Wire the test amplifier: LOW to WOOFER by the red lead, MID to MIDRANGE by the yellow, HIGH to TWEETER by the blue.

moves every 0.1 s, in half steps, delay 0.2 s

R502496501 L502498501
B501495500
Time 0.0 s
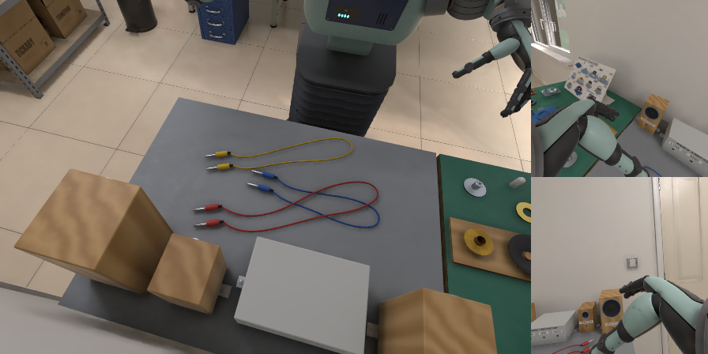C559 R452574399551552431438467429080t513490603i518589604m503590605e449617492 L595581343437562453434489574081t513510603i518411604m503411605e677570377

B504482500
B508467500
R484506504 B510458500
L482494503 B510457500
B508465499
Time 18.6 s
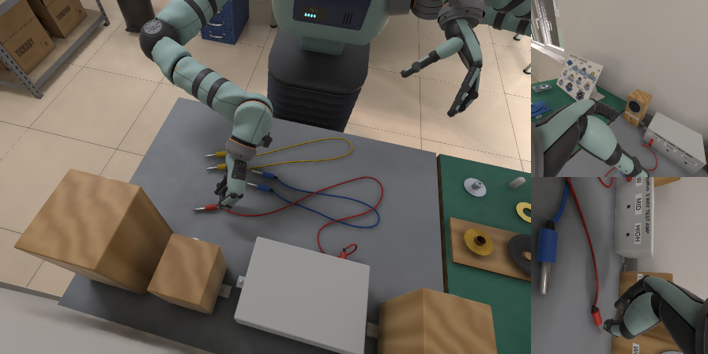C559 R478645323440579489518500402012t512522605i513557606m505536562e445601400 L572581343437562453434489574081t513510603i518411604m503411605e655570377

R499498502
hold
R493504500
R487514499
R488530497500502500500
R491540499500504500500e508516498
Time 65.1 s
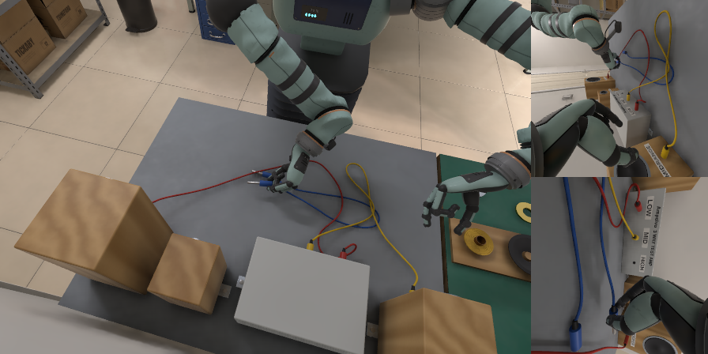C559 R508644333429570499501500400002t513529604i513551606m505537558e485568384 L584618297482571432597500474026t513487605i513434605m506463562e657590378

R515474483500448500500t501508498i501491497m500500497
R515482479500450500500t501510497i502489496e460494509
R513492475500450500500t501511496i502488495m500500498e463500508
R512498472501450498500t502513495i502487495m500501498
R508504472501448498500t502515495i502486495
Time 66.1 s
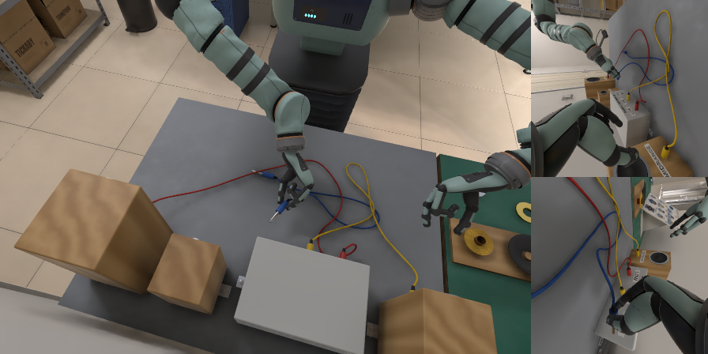C559 R516642317460570441583500445002t513529604i514550606m506538553e462568389 L584618297482571432597500474026t513487605i513434605m506463562e657590378

R490516485501458498500
R491508492500472500500
R495502497500486500500t502513496i501486495
Rt502508498i501491497
R500498500499498497500t502507498i501492498
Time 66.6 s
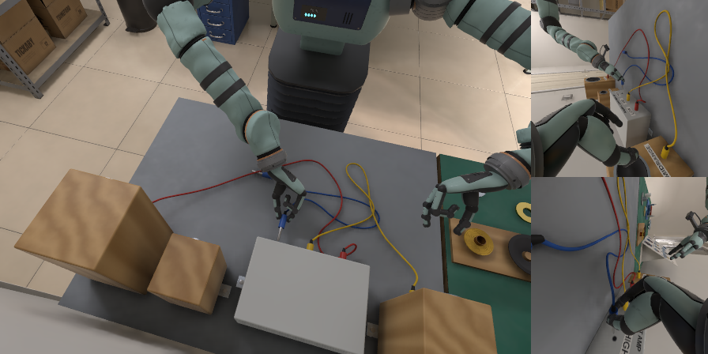C559 R515646312481571432597501474002t513529604i514550606m506538553e458572391 L584618297482571432597500474026t513487605i513434605m506463562e657590378

Ri501493498
R497496501500500500500
hold
hold
R496496500495498501500
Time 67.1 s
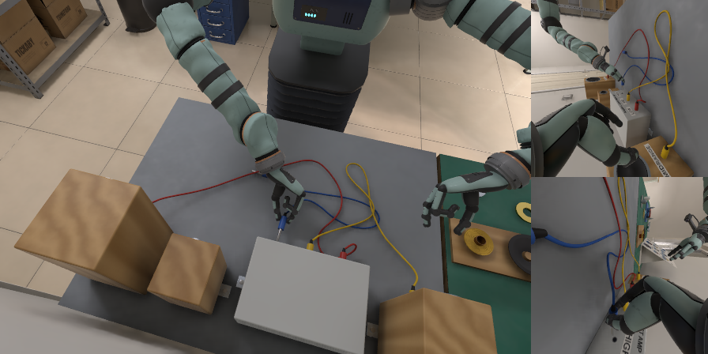C559 R515646312482571432597500475003t514529604i513551606m506538553e458572391 L584618297482571432597500474026t513487605i513434605m506463562e657590378

R493496496492496502500
R492496493489496503500
R492496493489498503500
R493496489
R495496485
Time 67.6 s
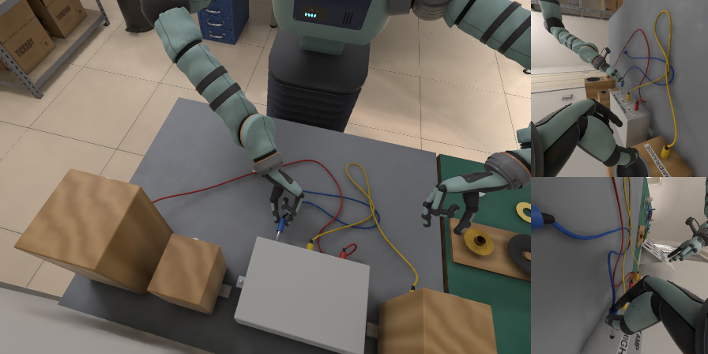C559 R514645310482565426597500477003t514529604i513551606m506538553e455576391 L584618297482571432597500474026t513487605i513434605m506463562e657590378

R496496488
R495496490
Rt498509497i501490497
Rt498510497i502489496
Rt497511496i502487495
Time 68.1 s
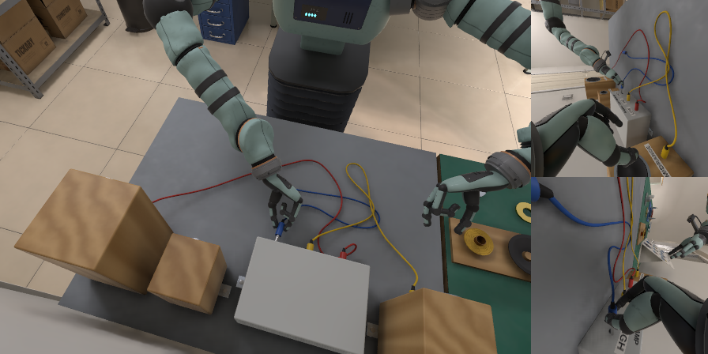C559 R513645307483565426597500477002t516529604i513551606m506538553e457576391 L584618298482571432597500474026t513487605i513434605m506463562e657590378

Rt497513496i502485495
Rt497515495i503483494
R498496503
R499496509i503483493
R502498515t498515494
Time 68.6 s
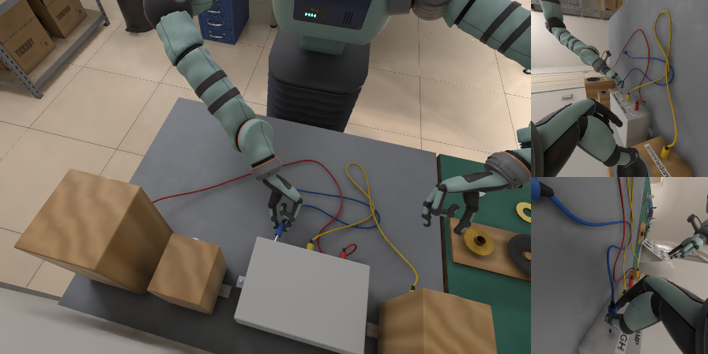C559 R513645307482565426597500477002t515530604i513550606m506538553e456576391 L584618297482571432597500474026t513487605i513434605m506463562e657590378

R504498521t499513495i503485494
R503496518t499508497i502491497
R502496513t499507498i501493498
R500496507t500508498
Rt501508498
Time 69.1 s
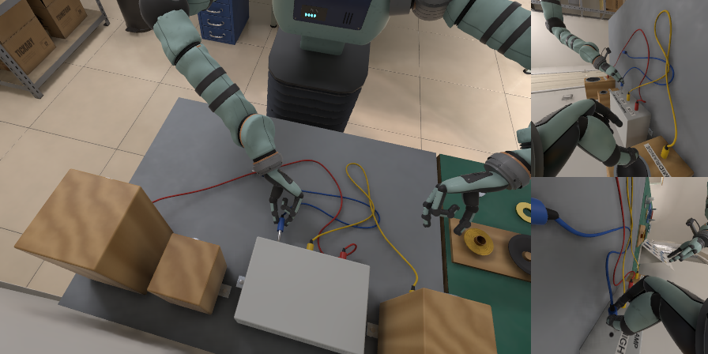C559 R514645311482565426597500477003t512529604i514550606m506538553e455576392 L584618297482571432597500474026t513487605i513434605m506463562e657590378

hold
hold
R500496500505504499500
R499496497512510496500
R500496496515512495500
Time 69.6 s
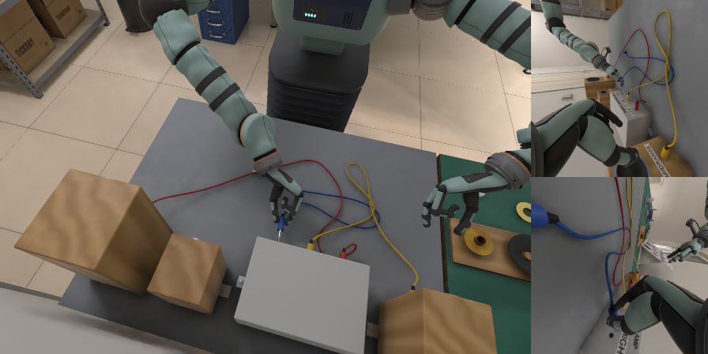C559 R514645310482566427597500476003t512529604i513550606m506538553e455575391 L584618297482571432597500474026t513487605i513434605m506463562e657590378

R499496495514512497500
R496496491508508498500
R492496486
R494496487
R496498491
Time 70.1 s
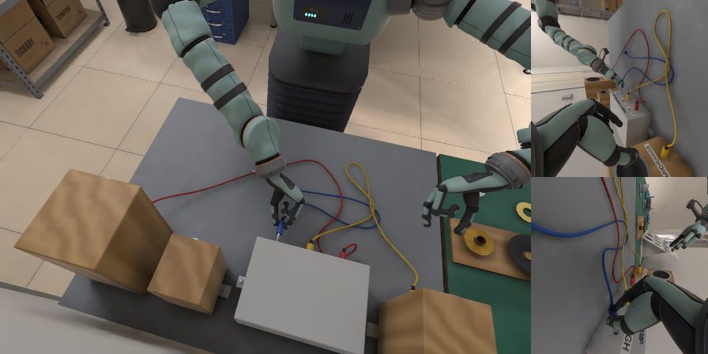C559 R513645308478573435595500468003t512529604i513550606m506538553e462570389 L584618297482571432597500474026t513487605i513434605m506463562e657590378

R498498496t502508498
hold
hold
R497496498t502510497i501491497m500500501
R496496491t503515495i503486495
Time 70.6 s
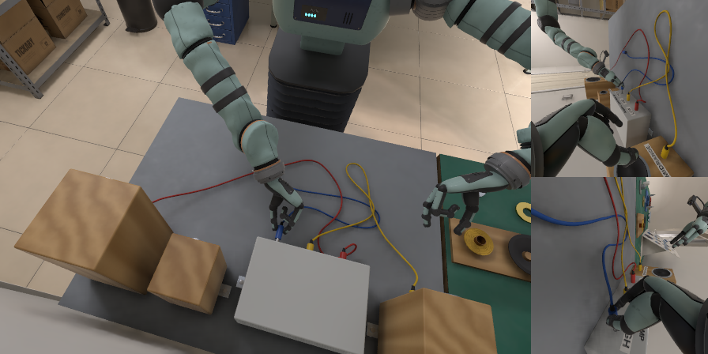C559 R513646306478573435595500468003t512529604i513550606m506538553e463570389 L584618297482571432597500474026t513487605i513434605m506463562e657590378

R495496485t503517494i503484494
R493496484i503483494
R491496483t501520492i502480492m500500499
R494498487t501524489i503477489
R493498491t502527487i503474487
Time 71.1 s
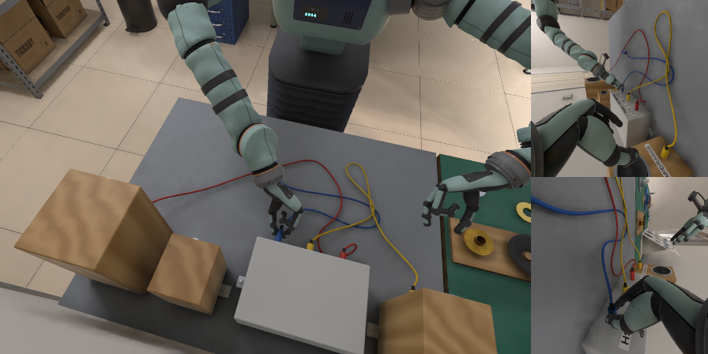C559 R512645303478573435595500468002t515529604i516550606m506538554e465571388 L584618298482571432597500474026t513487605i513434605m506463562e657590378

R493500491t502530485i501471484
Rt503532482i505469481
Rt503534481i506468481
Rt503534480
Rt503533481
Rt502526487i504475487
R496498500t500509497i501491497
R497498505t500499500i500501500
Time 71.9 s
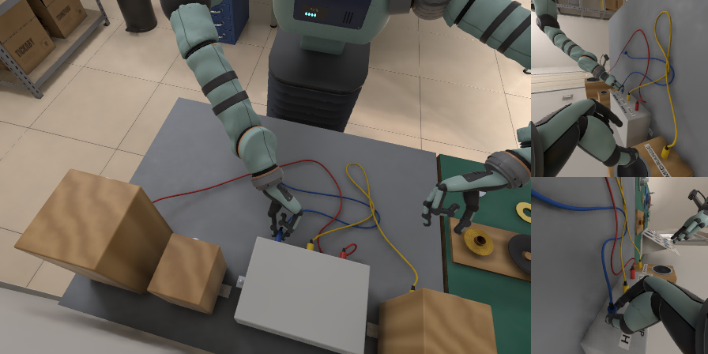C559 R512645302479573436595500469001t515529604i514549605m506538553e466571387 L584618298482571432597500474026t513487605i513434605m506463562e657590378

R497498505t500499500i500501500
R498496508t501499500i500502500
R501498514499496502500t501498500
R503498523497494501500t500495500i499505500m500500501
R502498527496492500500t499493500i499507499m500499505
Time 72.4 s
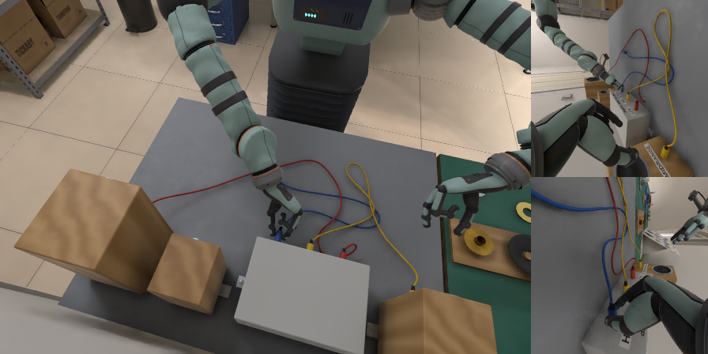C559 R512645303478573435595500469005t515527604i514552606m506538553e464571388 L584618297482571432597500474026t513487605i513434605m506463562e657590378

R503496525495492501500t498495500i499505500m500498506
R502496515496494500500m500499506
R500498507m500500505
R498496503500500500500m500500502
Rm500500502
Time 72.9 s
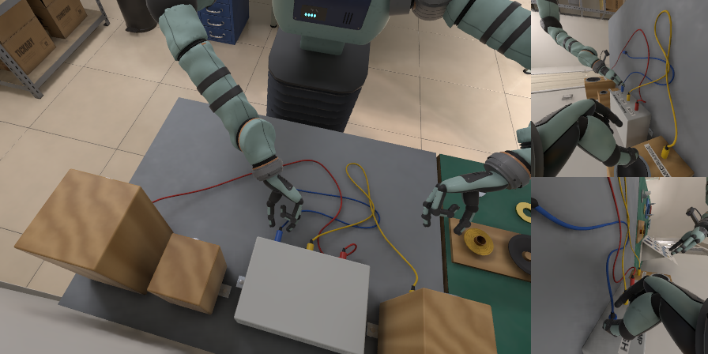C559 R513646308482571431597500475014t513521604i513558606m506536559e459573390 L584618297482571432597500474026t513487605i513434605m506463562e657590378

hold
R499498502t500503500i500496500m500500502
R501498498t500505500i500494500
R502496497i500493500
Rt499504500i500493500
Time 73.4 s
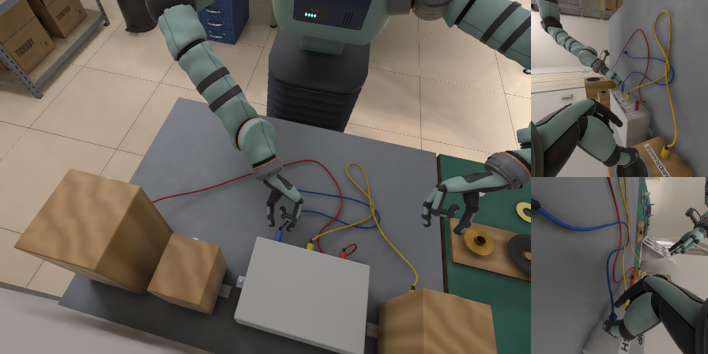C559 R513646308482571432597500474012t513522604i513556606m506536562e459573390 L584618297482571432597500474026t513487605i513434605m506463562e657590378

Rt499504500
Rt500504500
Rt500504500i500498499
Ri501496499
Rt501507498i502491497m500500498
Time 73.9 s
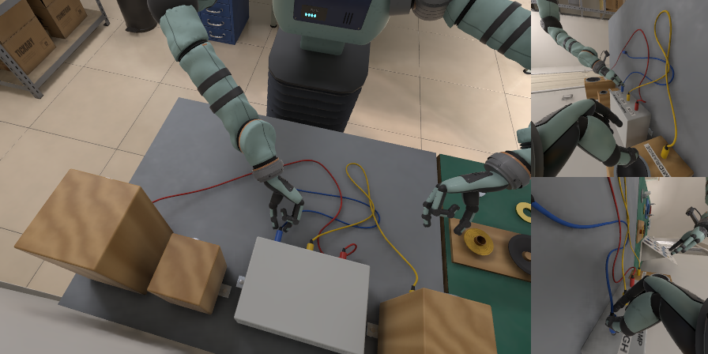C559 R514645307482571432597500474002t513528604i513549606m506536563e460573389 L584618297482571432597500474026t513487605i513434605m506463562e657590378

Rt500501500i500499500m499500500
R497496501t500501500i499502500
R496496495t500502500
R496498488
R495498485
R492498481
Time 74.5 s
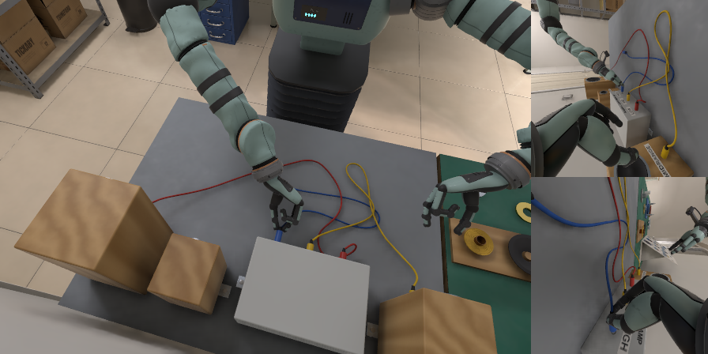C559 R513645306482571432597500474000t513530605i513547605m505536563e461573389 L584618297482571432597500474026t513487605i513434605m506463562e657590378

R491500476t497502500
R491502476t495503499
R492504479t493505499i500497499
R492504479t492508498i501493498m500500498
Rt499510497i501491497m501500497
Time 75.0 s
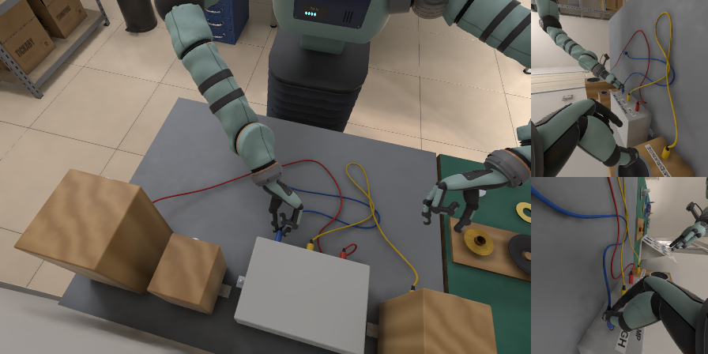C559 R512645303482571432597500474002t519528605i513550606m505536563e464573388 L584617298482571432597500474026t513487605i513434605m506463562e656590377

Rt502512496
Rt503514496i502490497m500500497
Rm500500497
Rt501511497i501492498m500500498
R500498504t500503499i500497499m500500501
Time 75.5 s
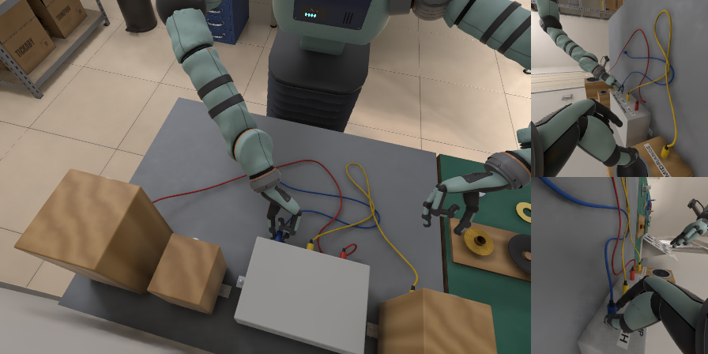C559 R512645301482571432597500474002t516528605i514549606m505537559e464573388 L584618297482571432597500474026t513487605i513434605m506463562e657590378

Rt499499500i499500500
R500498504t500498500i500501500
R500498507t500498500i500502500m500500501
R501498514t501498500i500503500
R503496523t500495499i500506499m500500501
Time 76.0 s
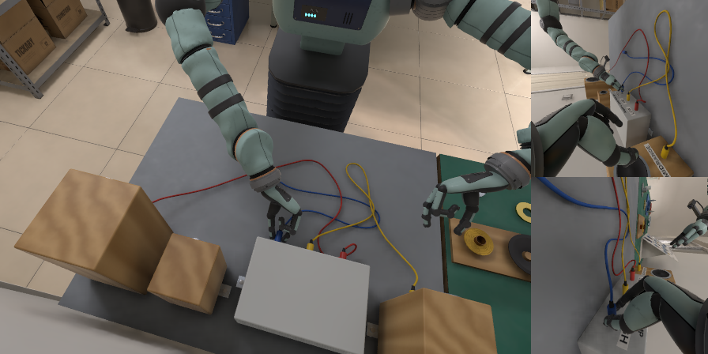C559 R512645301482571432597500474006t515525606i513551606m505537560e463573388 L584618297482571432597500474026t513487605i513434605m506463562e657590378

R505494531t499494499i500507499m500500501
R506494532t498496499m500500502
R504496521
Rt498500500
hold
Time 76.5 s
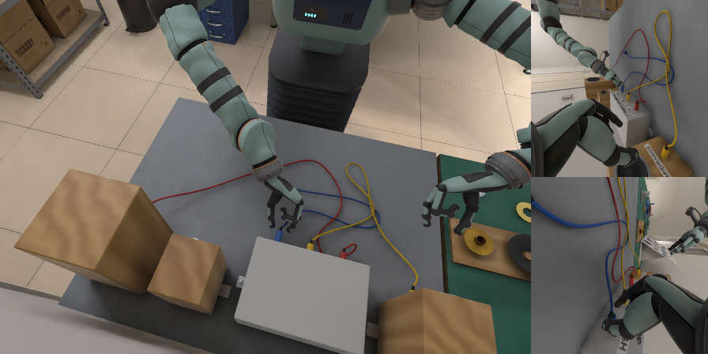C559 R514645308482571432597500474014t514520605i513558605m505537562e459572390 L584618297482571432597500474026t513487605i513434605m506463562e657590378

hold
R498496499t500504500i500499501
R497496498t500506500i500497501
R498498499t500506500i500496500
Rt500505500i500494500
Rt500505500i500494500
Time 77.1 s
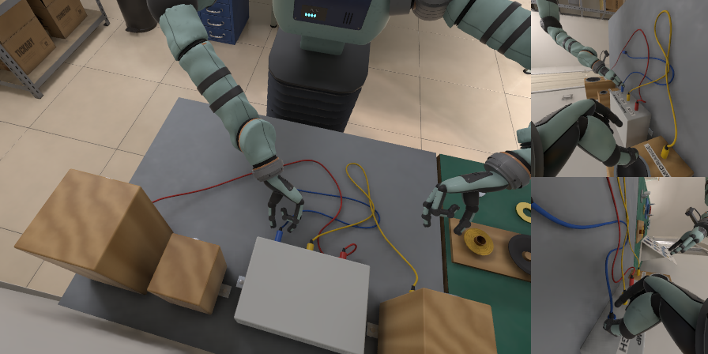C559 R513645307482571432597500474010t513524605i513557606m505537562e460572389 L584618297482571432597500474026t513487605i513434605m506463562e657590378

Rt500505500i500495500
R498496503t500501499i500498499
Rt500510497i501490497m500500499
Rt500501500i500497500m500500501
R497496501t500508498i501492498m500500499
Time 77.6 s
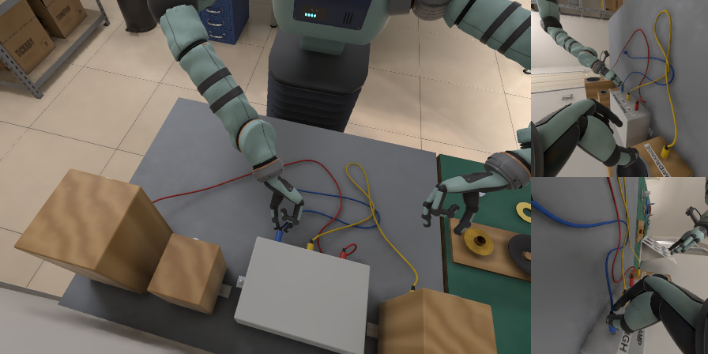C559 R513645307482571432597500474001t513530604i513550605m505537562e460572389 L584618297482571432597500474026t513487605i513434605m506463562e657590378

R496496495t502520491i503482491m500500498
R496498488t503524489i505478489
R494498483t502517493i503485493m500500497
R490500478t500512496i500490496m500500497
R489502472t499507498i500499500
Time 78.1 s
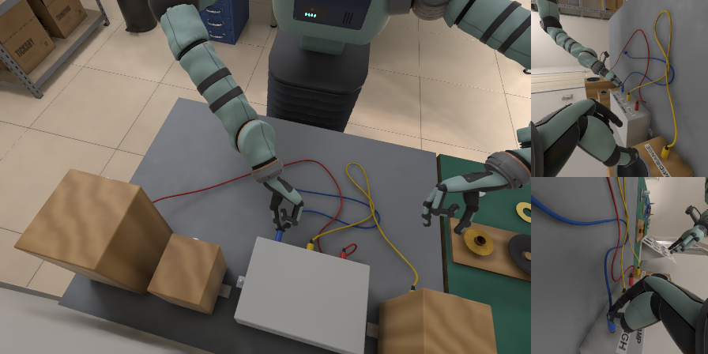C559 R513645306482571432597500475000t514533604i515544604m505537560e461572389 L584618298482571432597500474026t513487605i513434605m506463562e657590378

R489508472t498504499i499503502m500500498
R488510474t498506498i499503502
R488510477t498508497i500501501m500500499
R490510485t498505498i500498499m500500498
Ri500498499
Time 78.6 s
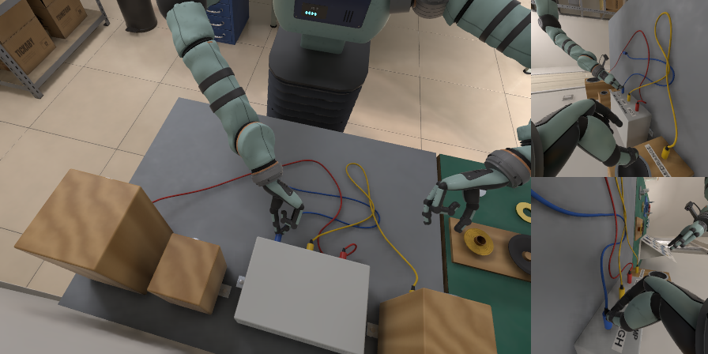C559 R512644302482571432597500474000t513534604i514544604m506537557e464572388 L584618298482571432597500474026t513487605i513434605m506463562e656590377

Rt501503500i500499500
Rt501505499i500498499
Rt501504499
R497508501t500501500i500499500
R499508506t500499500i500501500
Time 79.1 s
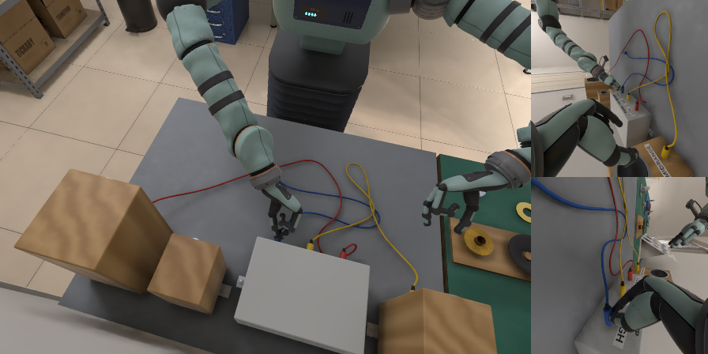C559 R512644302482571432597500474000t512534604i514544604m506537555e464572388 L584618298482571432597500474026t513487605i513434605m506463562e657590377

Rt501498500i500501500
Rt502497500i500502500
Rt502497500i500502500
Rt502492500i499506500m500500501
Rt503487501i499511501m500500504
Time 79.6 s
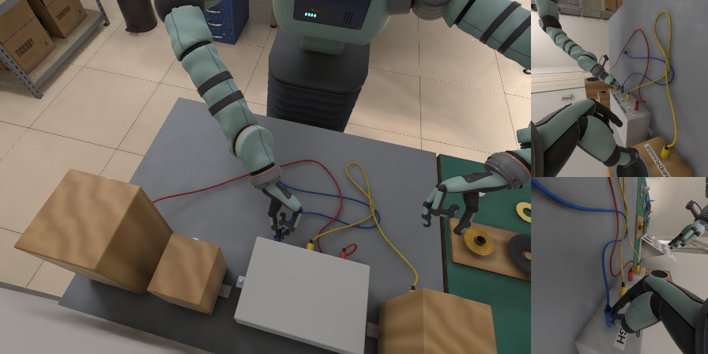C559 R512644302482570431597500474000t510533603i514547604m506537555e463572388 L584618297482571432597500474026t513487605i513434605m506463562e657590378

R498502503t504485502i499513501
R501498510i499508501m500500503
R503496518t501497500i500502500m500501503
R504498524t500501500i500499500m500500502
R504500524t499503500
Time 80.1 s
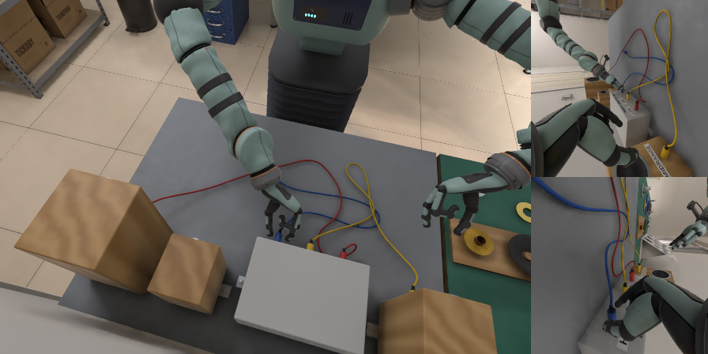C559 R512645303482571432597500474017t513518605i513559605m506537559e462573389 L584618297482571432597500474026t513487605i513434605m506463562e657590378

R501498514m500500502
hold
hold
hold
R497498501t500505500i500496500
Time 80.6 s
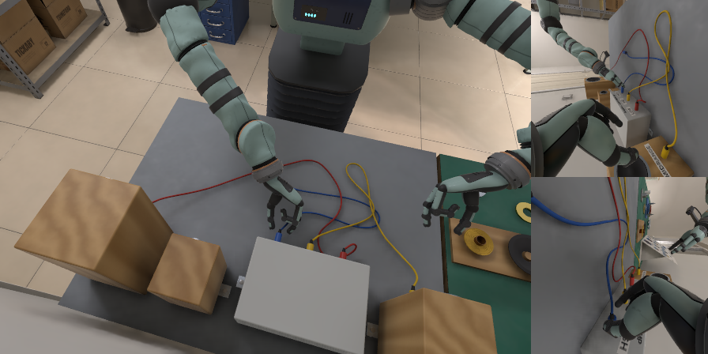C559 R513645306482571432597500474014t513521605i513558605m506537562e460573389 L584618297482571432597500474026t513487605i513434605m506463562e657590378

R497500498
Rt500505500i500496500
Rt500505500i500495500
Rt500504500
Rt500504500i500495500
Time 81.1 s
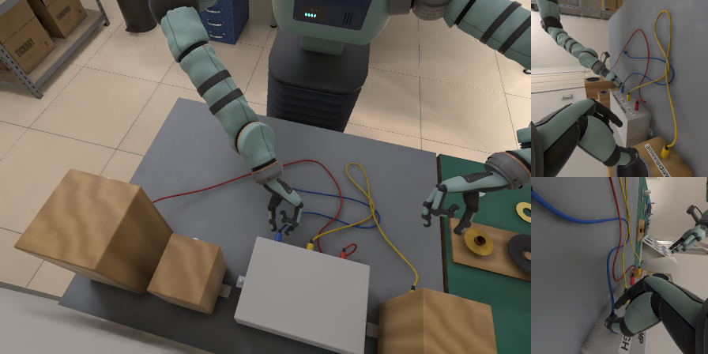C559 R513646306482571432597500474006t513526605i513554605m506537562e460573389 L584618297482571432597500474026t513487605i513434605m506463562e657590378

Rt500501500i500499500
Rt501510497i502491497m500500499
Rt500502500i500498500m499500500
R499498502t500508498i501493498
R498496496t502517493i503484493m500500498
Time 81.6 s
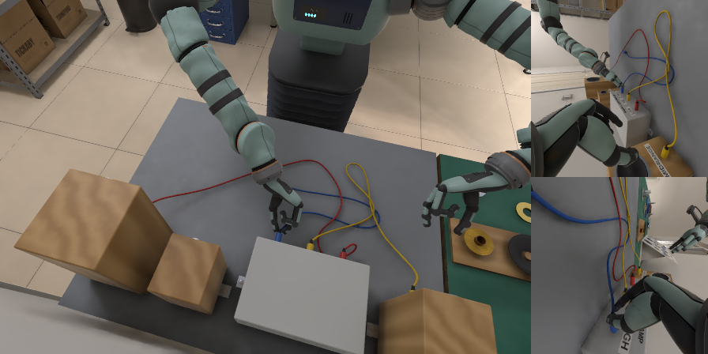C559 R513646306482571432597500474000t513531604i514548605m505537562e460573389 L584618297482571432597500474026t513487605i513434605m506463562e657590378

R496496491t503525488i505476488m500500497
R494498487t502521490i502480490
R493500484t500519492i499482492m500500497
R494498480t501518493i501484493
R494498483t501516493i502485493m500500497
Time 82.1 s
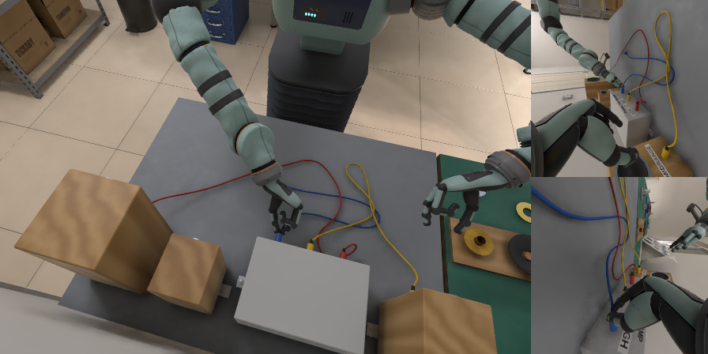C559 R513645304482571432597500474000t514532604i515546604m505537559e462573388 L584618298482571432597500474026t513487605i513434605m506463562e657590378

R493500484t500515494i500487494
R493500484t499513495i500489495m500500498
Rt499514495i502489496m500500498
Rt499516494i502487495m500500498
Rt499518493i502486494m500500498
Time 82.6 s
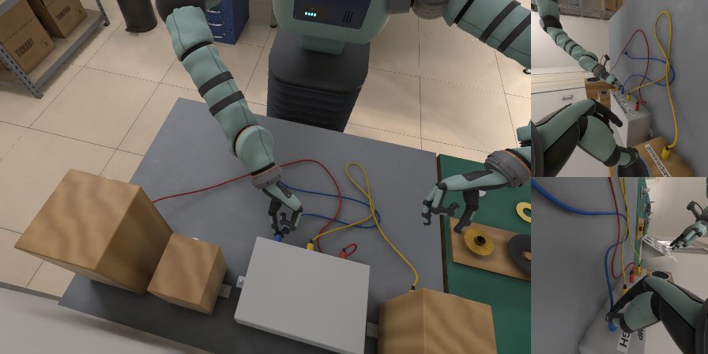C559 R513645303482571432597500475000t516531604i514545604m505537555e464573388 L584618298482571432597500474026t513487605i513434605m506463562e657590377

Rt499517493i502487494m500501498
R493502489t499516494i502489495
R496504500t497510496i499493496m500500501
R497500505t498499499i500504500m500499506
R498502508t497491500i498511501m500498507
R500498507t498490501i498512501m500499506
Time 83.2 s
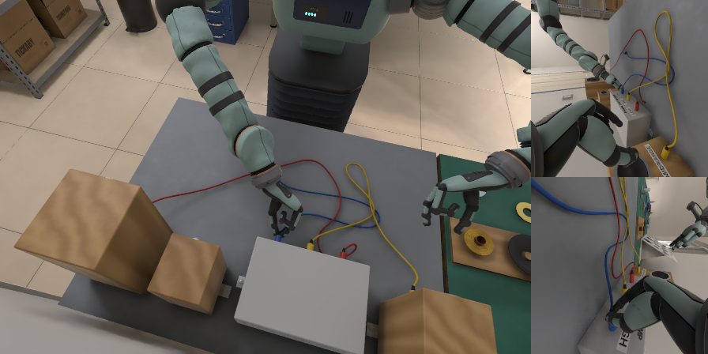C559 R513645303482571432597500474000t515531604i515545604m505538554e462573388 L584618297482571432597500474026t513487605i513434605m506463562e657590377

R501492510t498490501i498510501m500500504
R502484515t499496500i499504500
R503476523500506500500t500499500m500500502
R505470531500514500500m500500501
R509470536500528500500e505470503
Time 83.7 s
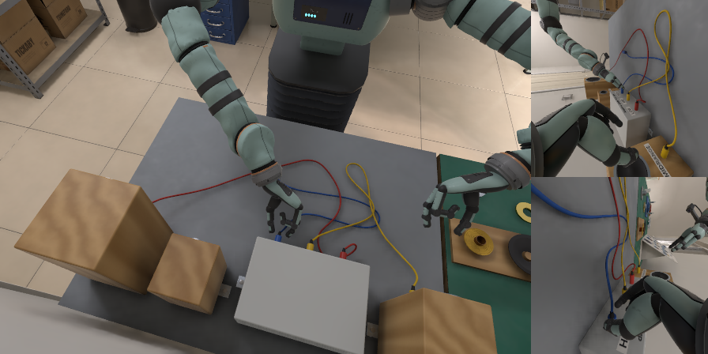C559 R513644305481571432596500474013t512521604i513558605m505537562e460571389 L584618297482571432597500474026t513487605i513434605m506463562e657590378

R511472539500542500500e520468498
R509476543500550500500
R508480545500552500500
R507484546499552502500
R506488548499552502500e549486488
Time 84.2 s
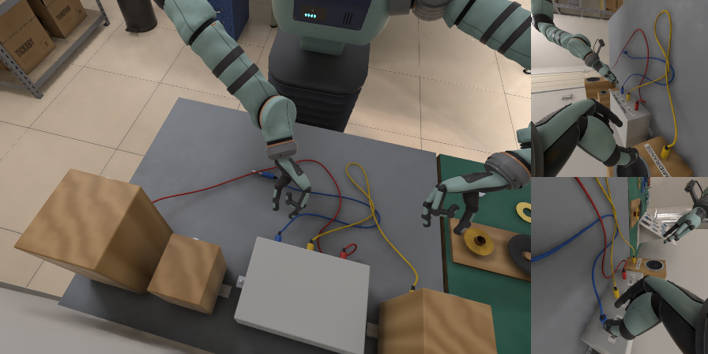C559 R515637315460571442582500443013t513521604i513557605m505536562e464563389 L584618297482571432597500474026t513487605i513434605m506463562e657590378

R506492548502552501500e557486487
R505496545502552501500e559494487
R503502546499552502500e561498488
R501506545499552502500
R499510544500552500500
